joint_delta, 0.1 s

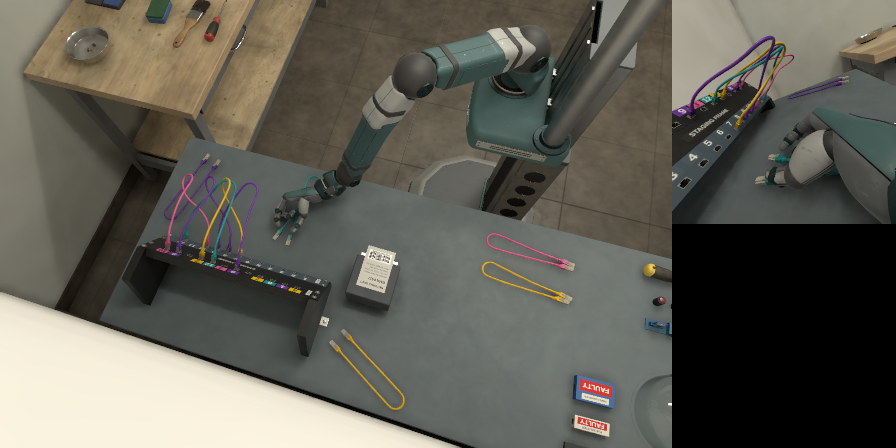R joints -43 69 88 -49 76, 567 521 868, 13 91 -38, 99 -14 0, 18, tips 15 23 125, 15 69 126, 6 43 74. Torso joints 674. Base. Camera 220 932 2090, 16 -35 -93, -95 -30 -5

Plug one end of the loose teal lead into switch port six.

R500500500500500497t500501500i500496499m500500499 B500500500
